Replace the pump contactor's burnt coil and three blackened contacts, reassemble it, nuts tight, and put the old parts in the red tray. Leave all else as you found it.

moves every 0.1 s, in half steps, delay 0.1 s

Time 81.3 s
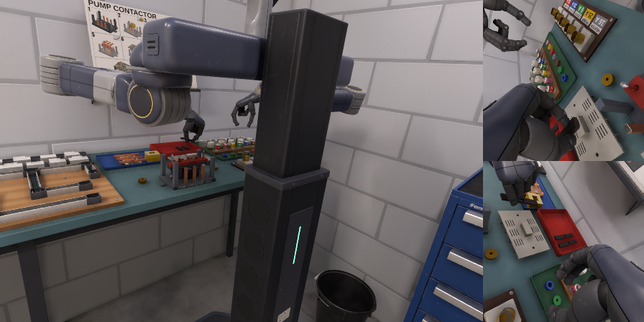C518 R505553542500600500404500527036t515521624i524572625m507573626r490540566l478539560e600515506 L453568513473591532423500436003t516465624i519441625m506455563r490458556l478458551e388514430

L454510587e519516537
L454510587e523524541
L454510587e525524544
L453510586
L454518582t505474489i502526488
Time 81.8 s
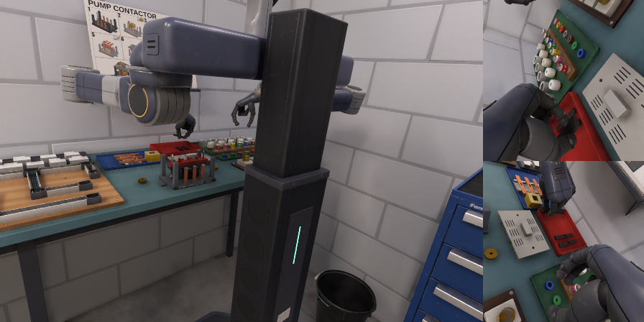C518 R505553542500600500404500527036t515521624i524572625m507573626r490540566l478539560e600515505 L440571538473591531423499436002t517465624i519440625m506455563r490457556l478458551e393519441

L459530575
L473542548
L486544520t502474489i505524489e519526518
L495528504e508512506
Lt498475489
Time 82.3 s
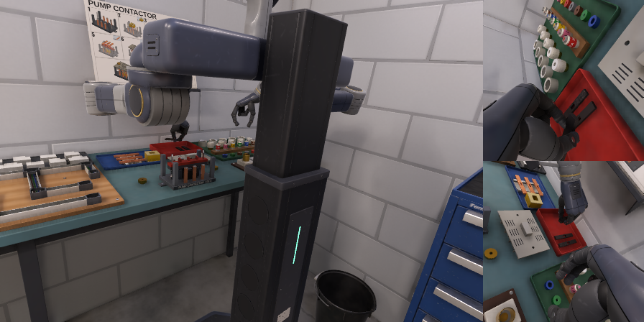C518 R505553543500600500404500527036t515521624i524572625m507573626r490540566l478539560e600515505 L432581555473591531423499436002t522464624i516440625m506455562r490457556l478458551e402528450

hold
hold
hold
Lt497475489i505525488
L500496497
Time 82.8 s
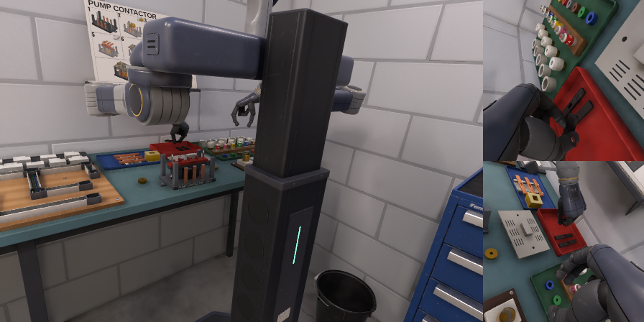C518 R505553542500600500404500527036t515521624i524572625m507573626r490540566l478539560e600515505 L432582555473591532423500436002t522464624i516440625m506455562r490457556l478458551e402528450

hold
L499496498
Lt497476489i505526488
hold
hold
